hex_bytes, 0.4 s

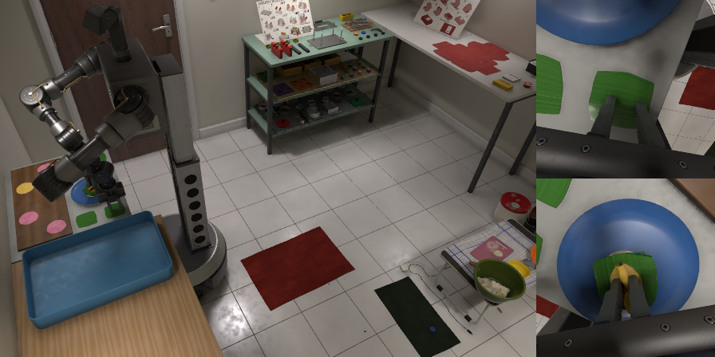R -791 1343 1417, 0 100 -1, -96 0 26, 11. L -661 1363 1299, 0 100 0, 89 0 45, 28. Base. Camera 1376, 0 67 74, 100 -1 0

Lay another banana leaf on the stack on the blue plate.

8037FC8107F77EA8009187F18058017FB7F4801D52800800800
